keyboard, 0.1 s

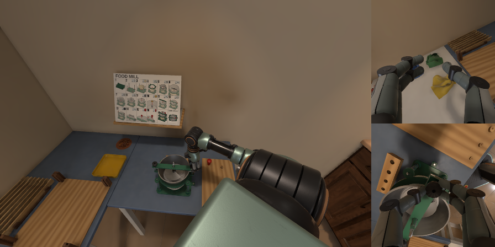R 39 691 450, 0 100 0, 41 0 -91, 20, tips 0 -19 145, 12 17 146, -12 17 146. L -584 532 -57, -91 34 23, 36 39 85, 32, tips 0 25 145, 12 -24 147, -12 -24 147. Base. Head -48 40. Camera 896, 0 64 76, 100 0 0

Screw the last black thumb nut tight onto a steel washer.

R> e12 x15 thumb 0 2 -2 index 0 -2 -1 middle 0 -2 -1
